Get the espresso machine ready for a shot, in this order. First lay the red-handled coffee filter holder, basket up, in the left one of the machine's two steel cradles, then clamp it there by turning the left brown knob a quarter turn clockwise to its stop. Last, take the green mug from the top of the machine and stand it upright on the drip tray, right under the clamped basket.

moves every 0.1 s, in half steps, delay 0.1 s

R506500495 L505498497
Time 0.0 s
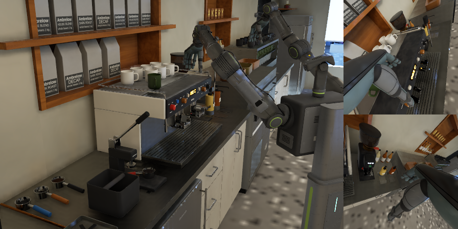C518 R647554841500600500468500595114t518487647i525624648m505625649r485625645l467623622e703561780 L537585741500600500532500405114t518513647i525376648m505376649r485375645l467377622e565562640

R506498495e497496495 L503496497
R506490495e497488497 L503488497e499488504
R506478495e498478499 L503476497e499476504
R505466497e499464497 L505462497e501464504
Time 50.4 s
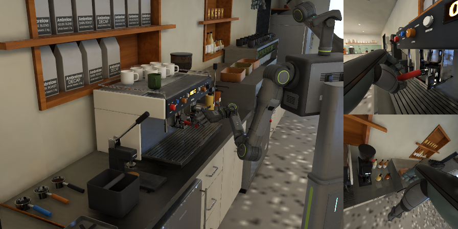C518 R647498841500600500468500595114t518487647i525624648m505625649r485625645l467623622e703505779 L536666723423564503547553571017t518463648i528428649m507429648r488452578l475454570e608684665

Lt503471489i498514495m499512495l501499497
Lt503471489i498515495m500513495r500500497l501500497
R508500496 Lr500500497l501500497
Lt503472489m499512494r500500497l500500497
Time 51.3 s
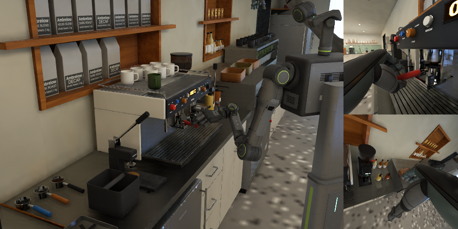C518 R647498841500600500468500595114t518487647i525624648m505625649r485625645l467623622e703505779 L536666723423564503547553571015t518462647i529428649m507429649r488451569l474452562e608684665

L509496471m500509496r499499498l500499499
L519496466t502478493r499498499
L529496473
L533496494
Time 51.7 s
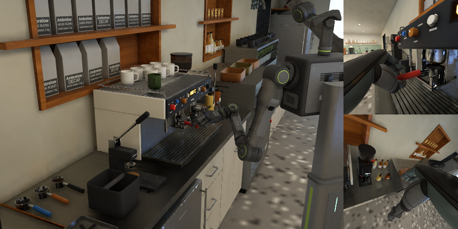C518 R647498841500600500468500595114t518487647i525624648m505625649r485625645l467623622e703505779 L537666719423564503547553571015t518462647i528428649m507429649r488450567l474451561e610684661

L531498516
L524498530
L516498536
L501498532
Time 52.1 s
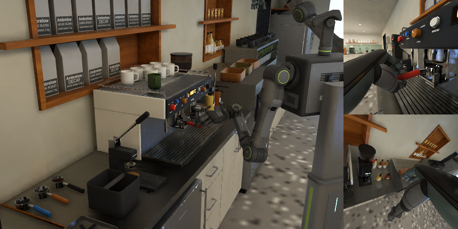C518 R647498841500600500468500595114t518487647i525624648m505625649r485625645l467623622e703505779 L542666721423564503547553571015t518462648i528428649m507430648r488449567l474451561e616686665

L487496521t501479492i498511496m500507496r500499499l500499500
L477496514500500500500t501479493
L476496509m500507497
L484498505t501477492i499512496m499508497
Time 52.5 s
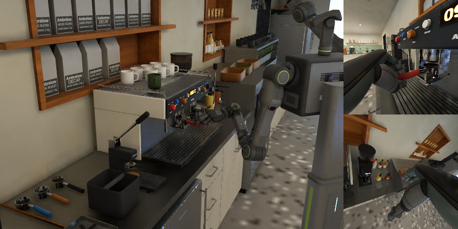C518 R647498841500600500468500595114t518487647i525624648m505625649r485625645l467623622e703505779 L540666726423564503547553571015t519462648i527428649m508430648r488448567l473450561e612685670

L495496503t501476491i499513495m499509496
Li498513496
hold
hold
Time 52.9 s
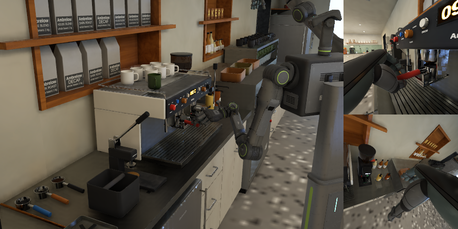C518 R647498841500600500468500595114t518487647i525624648m505625649r485625645l467623622e703505779 L538666727423564503547553571015t518462648i528428649m507429648r488448566l473450561e610685670

hold
hold
L504498487
L505498476500498500500
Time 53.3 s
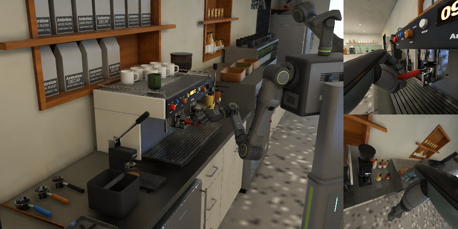C518 R647498841500600500468500595114t518487647i525624648m505625649r485625645l467623622e703505779 L538666727423564503547553571015t518462648i528428649m507429648r488448566l473450561e610685669

L506498468t500477492
L506496468
L497496482500498500500
L488496498
